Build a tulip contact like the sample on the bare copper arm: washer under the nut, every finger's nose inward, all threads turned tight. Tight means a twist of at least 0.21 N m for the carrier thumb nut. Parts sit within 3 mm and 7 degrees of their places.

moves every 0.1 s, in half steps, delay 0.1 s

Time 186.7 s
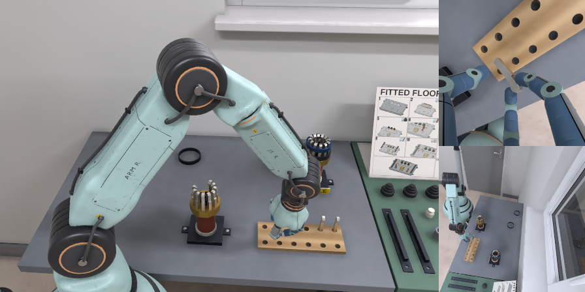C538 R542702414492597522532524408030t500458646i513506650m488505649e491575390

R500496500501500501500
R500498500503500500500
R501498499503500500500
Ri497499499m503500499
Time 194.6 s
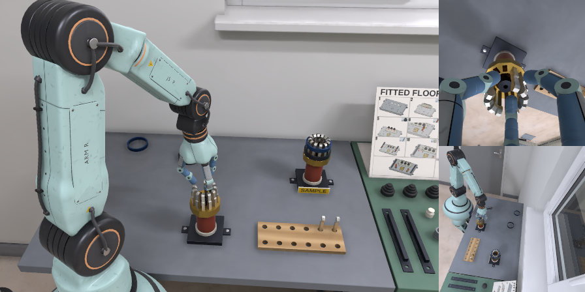C538 R491679439509600501599491491037t500474646i523513647m477513646e446557388

R510462499
R523456498
R543466496499500501500
R563488494
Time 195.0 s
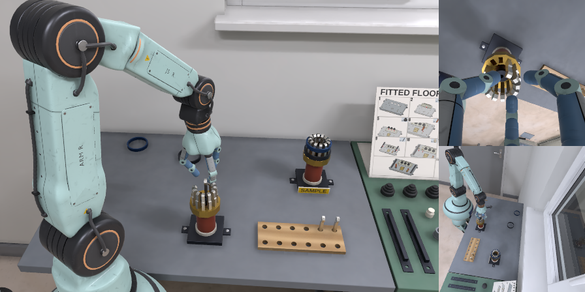C538 R494671439509600502599491491037t500474646i523513647m477513647e444557385

R584510494499500501500
R598526491500498503500
R607536489500498503500
R611540488
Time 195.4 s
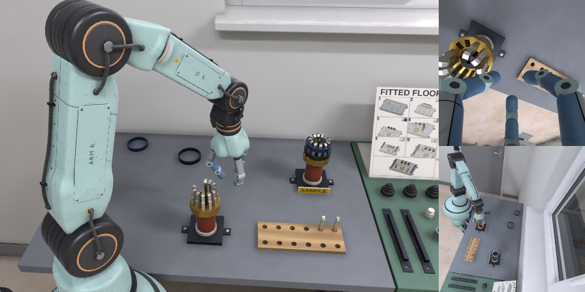C538 R516675437506600501599495492037t500474646i523513647m477513647e457561393

R614540488499498501500
R617542488500498503500
R615542489500500503500
R612540489499500501500
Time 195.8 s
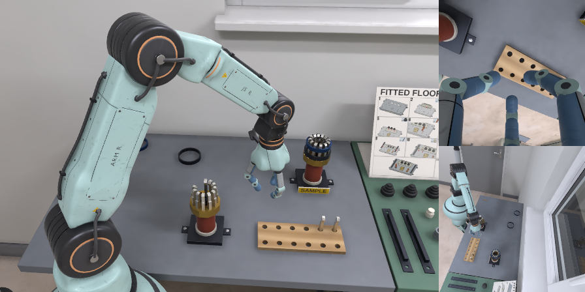C538 R537683434503600501600497492037t500474646i523513647m477513647e472567398

R612540489499498501500
R611540490
R600544490500498500500
R580548492501500501500
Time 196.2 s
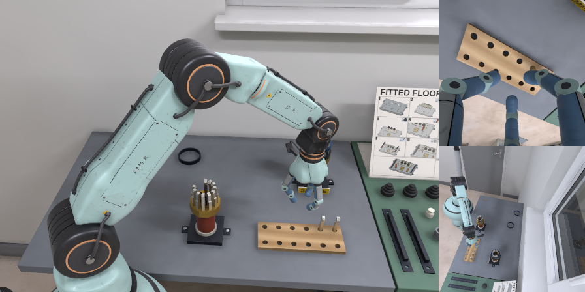C538 R564692431500600500600500494037t500474646i523513647m477513647e495584402

R557556494500500500500
R534560499
R516552499
R504540499
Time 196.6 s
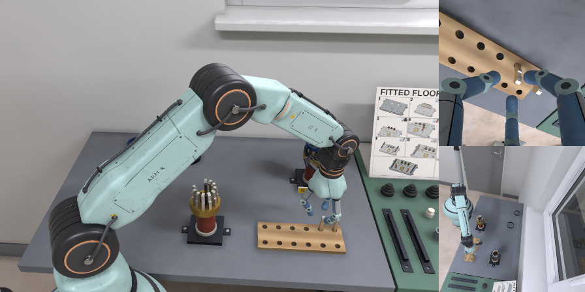C538 R572704430500600499600500494037t500474646i523513647m477513647e504594403

R500522500
R499508501
hold
hold
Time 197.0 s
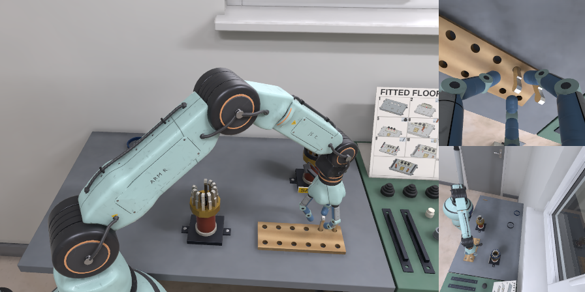C538 R572707430500600500600500494037t500474646i523513647m477513647e505596404

Rt500497500i499499500m502499500
Rt500492500i496497501m504497501
Rm504497501
Ri496497501m504498501
Ri496498501m505498501
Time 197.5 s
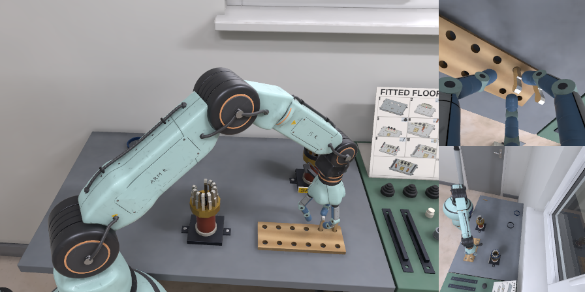C538 R572707430500600500600500494036t500467646i520511648m480511648e505596404

Ri495498500m505498500
Ri495497500m504497500
Ri494497499m505497499
Ri494496499m505497499
